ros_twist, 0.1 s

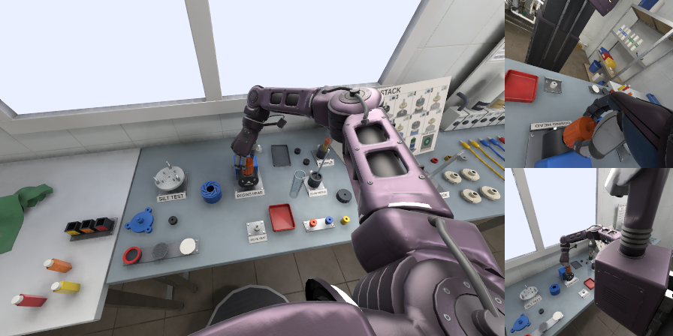R 505 -131 138, 0 0 -100, -63 77 0, 35, tips 13 14 104, 20 62 105, 6 62 106, -8 36 47, -18 35 42. Base. Head -18 52. Camera 124 -26 617, 58 -19 -79, -31 -95 0

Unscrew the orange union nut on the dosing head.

twist: {linear: {x: 0.002, y: 0.004, z: 0.000}, angular: {x: 0.05, y: -0.01, z: -1.01}}
gripper: {position: 0.041}
thumb: {thumb_x: 0.000, thumb_y: -0.027, thumb_z: 0.001}
index: {index_x: 0.002, index_y: 0.027, index_z: 0.002}
middle: {middle_x: 0.000, middle_y: 0.027, middle_z: 0.002}
ring: {ring_x: 0.000, ring_y: 0.000, ring_z: 0.000}
little: {little_x: 0.000, little_y: 0.000, little_z: 0.000}
cmd_vel: {linear: {x: 0.000, y: 0.000}, angular: {z: 0.00}}
head: {pan: 0.00, tilt: 0.00}
